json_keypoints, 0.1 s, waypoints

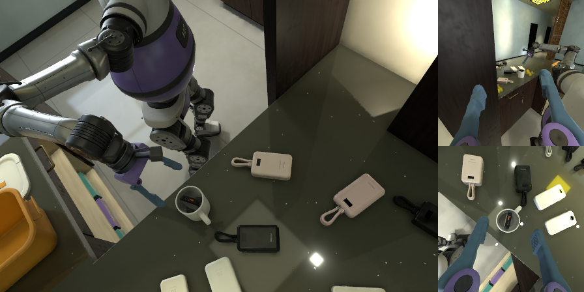R 241 -644 215, 42 -13 -90, -30 -96 0, 80. L 368 91 413, 5 -100 -7, -96 -7 29, 100. Camera 493 -851 824, -19 44 -88, 98 6 -18
{"right": {"points": [190.1, -627.7, 323.0, 255.3, -595.7, 215.1, 225.8, -691.4, 215.4]}, "left": {"points": [361.7, 210.2, 421.3, 310.4, 86.5, 430.1, 425.1, 94.7, 395.8]}}

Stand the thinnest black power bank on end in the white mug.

{"done": true}
